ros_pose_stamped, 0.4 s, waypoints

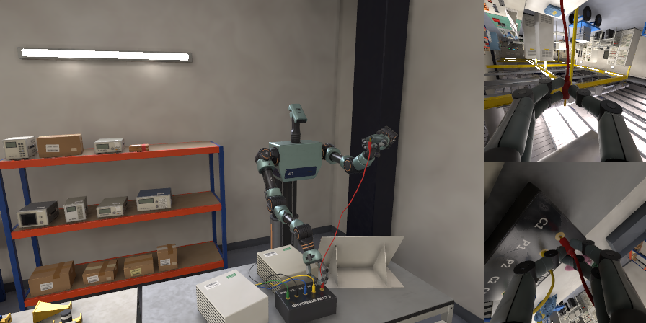R 723 -233 127, 52 10 -85, 55 72 42, 0, tips 0 -6 144, 12 14 147, -12 0 142. L 754 -24 754, 50 -86 -9, 87 50 0, 6, tips 0 13 144, 12 -10 146, -12 -10 145. Base. Camera 1751 -940 939, -93 31 -19, 32 95 -2
right_pose: {position: {x: 0.7227, y: -0.2333, z: 0.1274}, orientation: {x: 0.343, y: 0.898, z: 0.143, w: 0.236}}
right_gripper: {position: 0.0000}
right_thumb: {thumb_x: 0.0000, thumb_y: -0.0060, thumb_z: 0.1440}
right_index: {index_x: 0.0115, index_y: 0.0145, index_z: 0.1472}
right_middle: {middle_x: -0.0115, middle_y: -0.0002, middle_z: 0.1423}
left_pose: {position: {x: 0.7540, y: -0.0239, z: 0.7537}, orientation: {x: 0.369, y: 0.638, z: -0.339, w: 0.584}}
left_gripper: {position: 0.0056}
left_thumb: {thumb_x: 0.0000, thumb_y: 0.0129, thumb_z: 0.1444}
left_index: {index_x: 0.0115, index_y: -0.0096, index_z: 0.1458}
left_middle: {middle_x: -0.0115, middle_y: -0.0100, middle_z: 0.1455}
base: {forward: 0.0000, left: 0.0000, turn_left: 0.000}

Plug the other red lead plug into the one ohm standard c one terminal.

right_pose: {position: {x: 0.7225, y: -0.2339, z: 0.1195}, orientation: {x: 0.343, y: 0.899, z: 0.142, w: 0.234}}
right_thumb: {thumb_x: 0.0000, thumb_y: 0.0145, thumb_z: 0.1312}
right_index: {index_x: 0.0115, index_y: -0.0080, index_z: 0.1373}
right_middle: {middle_x: -0.0115, middle_y: -0.0083, middle_z: 0.1377}
left_pose: {position: {x: 0.7548, y: -0.0240, z: 0.7536}, orientation: {x: 0.369, y: 0.638, z: -0.338, w: 0.585}}
left_gripper: {position: 0.0000}
left_thumb: {thumb_x: 0.0000, thumb_y: -0.0082, thumb_z: 0.1334}
left_index: {index_x: 0.0115, index_y: 0.0112, index_z: 0.1349}
left_middle: {middle_x: -0.0115, middle_y: 0.0085, middle_z: 0.1358}
base: {forward: 0.0001, left: 0.0001, turn_left: 0.000}
